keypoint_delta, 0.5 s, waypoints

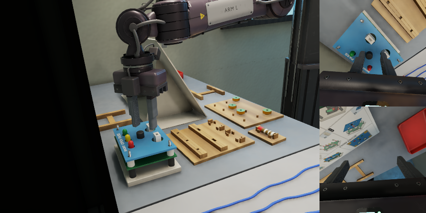R 15 111 1053, 0 100 0, 10 0 99, 110. L -56 224 495, -1 100 -2, 88 0 -48, 36. Base. Camera 322, -3 36 93, 100 9 0

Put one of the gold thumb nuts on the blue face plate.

R501500500500499500500499500 L613506565471500477518500522 B500500500
